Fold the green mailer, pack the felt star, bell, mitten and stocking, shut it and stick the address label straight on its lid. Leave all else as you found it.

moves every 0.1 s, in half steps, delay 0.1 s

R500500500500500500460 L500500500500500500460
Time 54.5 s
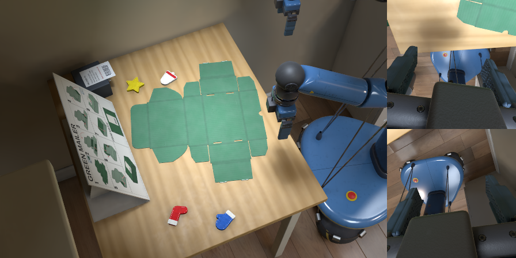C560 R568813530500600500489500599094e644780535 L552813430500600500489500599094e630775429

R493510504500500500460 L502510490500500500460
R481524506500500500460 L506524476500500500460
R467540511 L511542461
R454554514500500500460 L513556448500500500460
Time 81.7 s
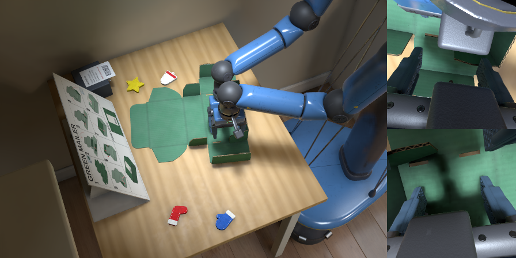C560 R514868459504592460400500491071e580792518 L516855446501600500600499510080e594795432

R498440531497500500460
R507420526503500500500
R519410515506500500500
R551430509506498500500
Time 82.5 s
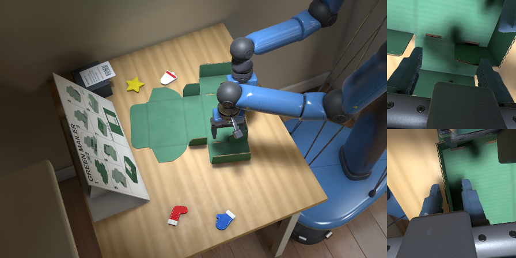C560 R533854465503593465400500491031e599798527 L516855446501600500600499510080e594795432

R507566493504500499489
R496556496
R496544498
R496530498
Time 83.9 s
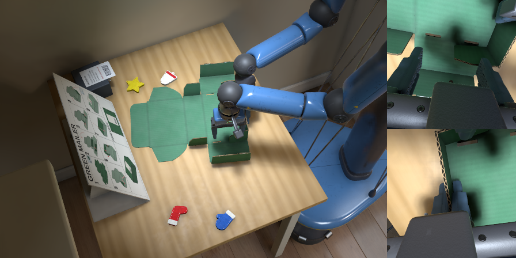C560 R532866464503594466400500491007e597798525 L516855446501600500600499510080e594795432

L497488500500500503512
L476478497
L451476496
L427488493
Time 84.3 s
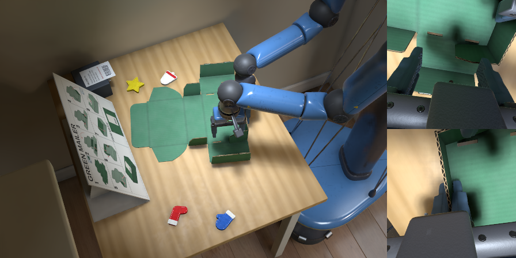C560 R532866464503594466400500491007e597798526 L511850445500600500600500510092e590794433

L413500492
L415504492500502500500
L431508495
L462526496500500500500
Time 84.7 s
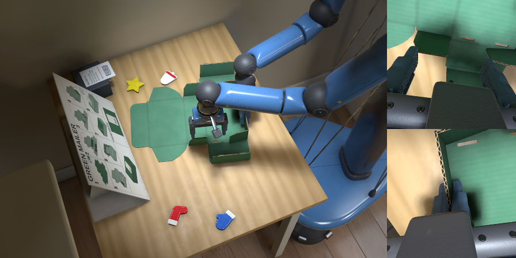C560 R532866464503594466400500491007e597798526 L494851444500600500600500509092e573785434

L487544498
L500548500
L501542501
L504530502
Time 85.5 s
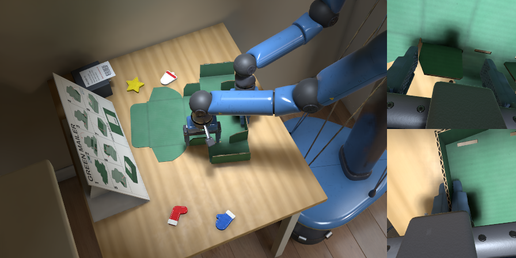C560 R532866464503594466400500491007e597798526 L495862444499600500600501509093e573784434

L514494501
L520490501
L524488503500500494500
L530488503
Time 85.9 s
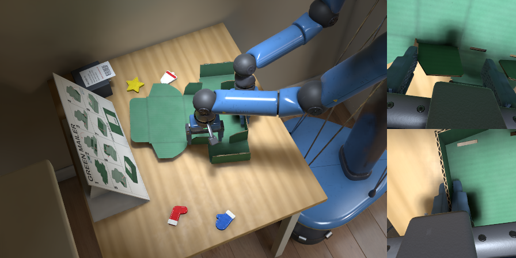C560 R532866464503594466400500491007e597798526 L497860444498600500600502509094e576787434

L534486502
L541488501500500492500
L544492501
L545496503
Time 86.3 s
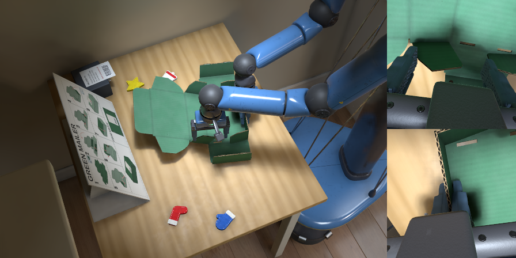C560 R532866464504594466400500490007e597798525 L503855444499600500600501509094e583790433

L548500503500500492500
L548508503
R499514501500500500500 L544512504500500492487
L534518502
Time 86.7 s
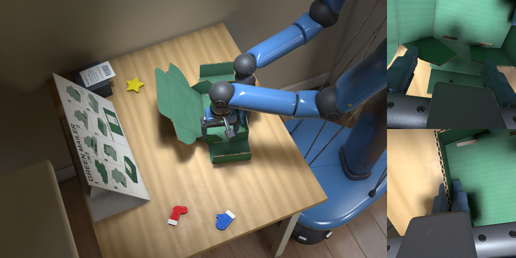C560 R532866464503594466400500490007e597798525 L512853445499600500600501509093e591794433

L523522501502500490480
L518524500
R499514501501500499523 L513524499
L507524499
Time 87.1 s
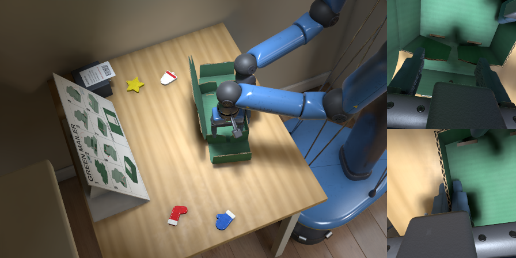C560 R533866464503594466400499490007e597798525 L516854446500600500600499509072e594795432

R499508501500502497500 L504526499
R499474501502514496500
R493432501503530495500
R490410509507542493500
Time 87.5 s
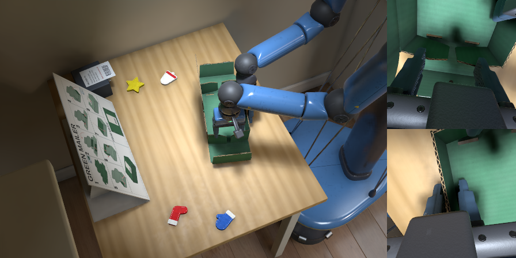C560 R533862464502594466400501498030e599798526 L516854446501600500600499509072e594795432

R486410526510550491500
R475444560511552488500
R463480594509552489500
R460500611509552489500
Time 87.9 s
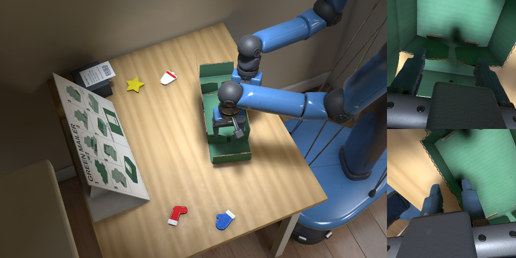C560 R529846474497596473407506535030e601799529 L516854446501600501600499509072e594795432

R460506614509550489500
R460508614509550489500
R461508613510550491500
R461508613510550491500
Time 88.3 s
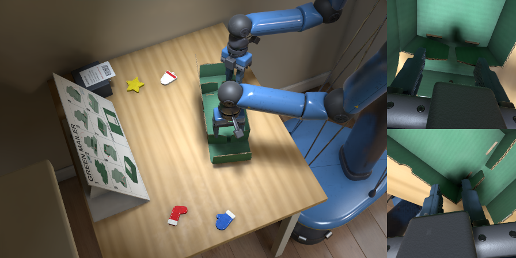C560 R522847500495598481428510568030e600799532 L516854446501600500600499510072e594795432

R460508614510550491500
R460510611510550491500
R460518603510552491500
R466542567510550491500
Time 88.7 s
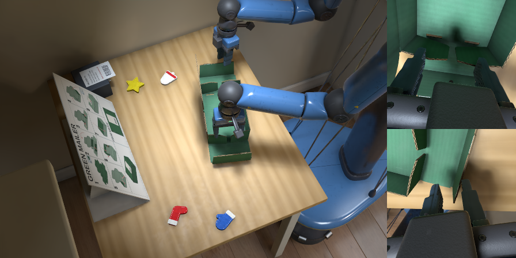C560 R514849524496599489459508591030e594798534 L516854446501600500600499509072e594795432

R474564531510544491500
R481562506507532493500
R488548495504522496500
R492526494
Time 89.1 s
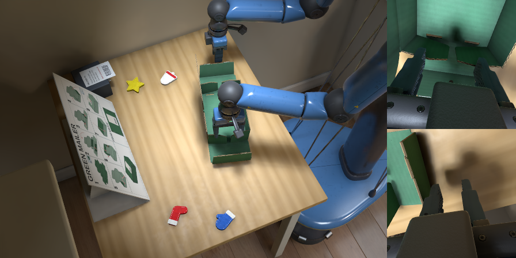C560 R510861530500600496490504599030e589796534 L516854446501600500600499510072e594795432

hold
hold
hold
hold
hold
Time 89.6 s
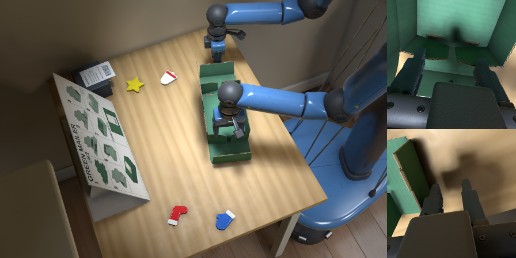C560 R510862530500600496491504599030e589796534 L516854446501600500600499509072e594795432

R493504498
R490506498
hold
hold
L500526497500502494490
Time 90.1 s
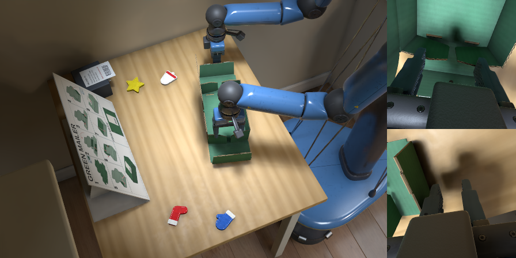C560 R509863530500600496491504599030e588796534 L516854446501600500600499509072e594795432

L500526497499502496500
L499528499500500497500
hold
L500530497
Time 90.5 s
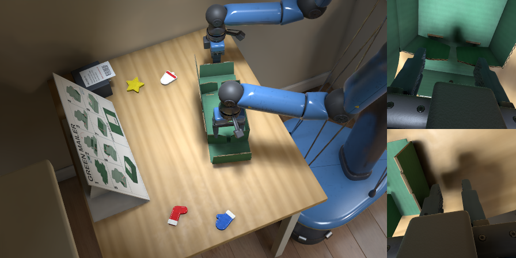C560 R509863530500600496491504599030e588796534 L516855446499600500600501509060e595795432

hold
hold
L499524499
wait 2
L496504498500500500500
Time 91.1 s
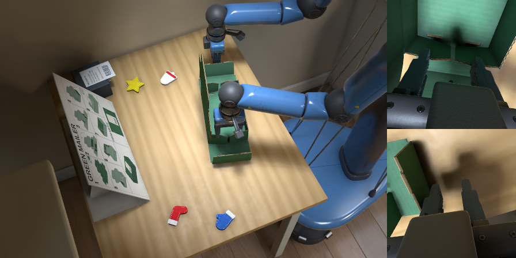C560 R509863530500600496491504599030e588796534 L516855446499600500600501509061e595795432

hold
hold
L500506500
hold
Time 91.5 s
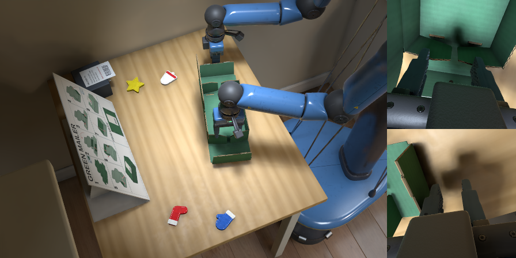C560 R509863530500600496491504599030e588796534 L515854446499600500600501509062e595795432

hold
L500500500500500500500
hold
hold
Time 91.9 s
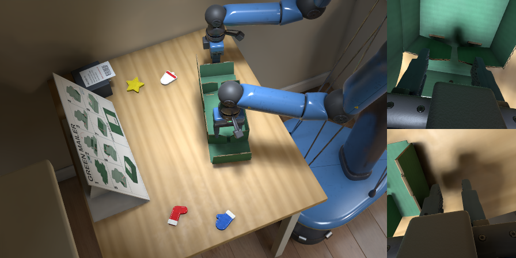C560 R509863530500600496491504599030e588796534 L515854446498600500600502509062e595795432

hold
L500500500
hold
hold
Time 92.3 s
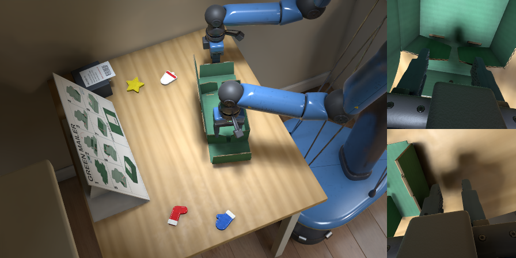C560 R509863530500600496491504599030e588796534 L515854446498600500600502509062e595795432

hold
hold
R500522494 L504516499500500497503
R499540490497498500500 L506530497500500494500
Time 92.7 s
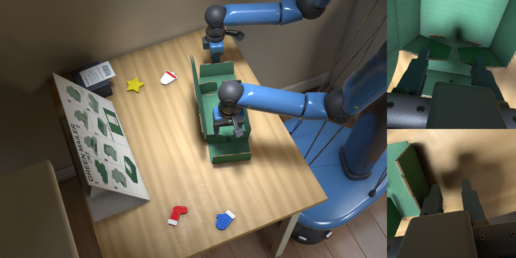C560 R509865529500600496491504599030e588796534 L516854446499600500600501509061e595795432

R498536486 L504530496
R497526484 L503530497500500497500
R495516480
R495508480
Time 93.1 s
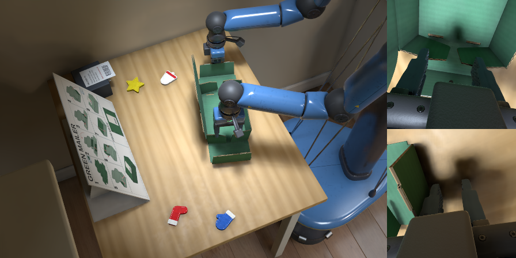C560 R509870527500600495490505599030e587796533 L516854446499600500600501509063e595795432

R496498487497500500500
R496490493493500498500 L503530497
R496486493489500497500
R496482490485498498500
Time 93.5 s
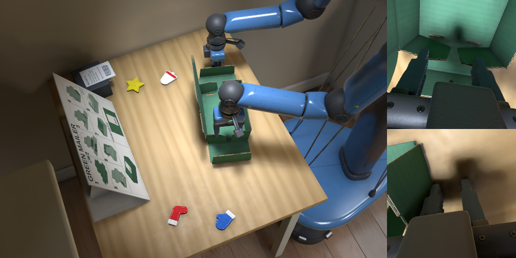C560 R509868525501600491490509599029e587796534 L516854446499600499600501509063e595795432

R497478484482498498500
R498474480479500497500
R499474474473500497500
R499476469472500496500
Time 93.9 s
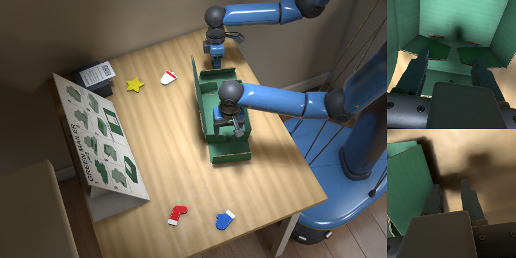C560 R509863523502598478490522597029e587796535 L516854446499600499600502509063e595795432

R499478463472500496500
R501482459470500497500
R501488456472500496500
R501494456473500497500
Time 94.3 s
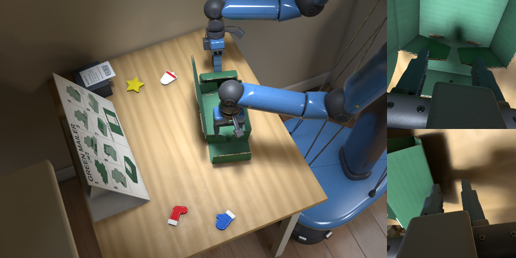C560 R510857515504590456490544589030e586796536 L516854446498600499600502509063e594795432

R501498459475500496500
R501502462480500496500
R500498467489500497500
R500494470
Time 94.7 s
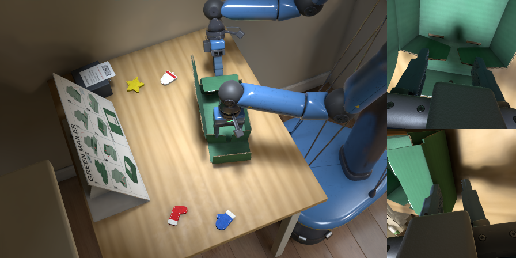C560 R511855508505582443491557582030e586796536 L516854446499600500600501509063e595795432

R500496467
R499500466
R501504465500500500500
R501508462503500500500
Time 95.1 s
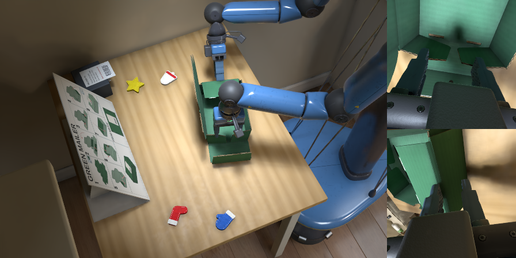C560 R512854501505582443491557582029e587796535 L516854446499600499600502509064e595795432

R500514470520500501500
R495516486537500502500
R495516494545500503500
R495520497548500508500
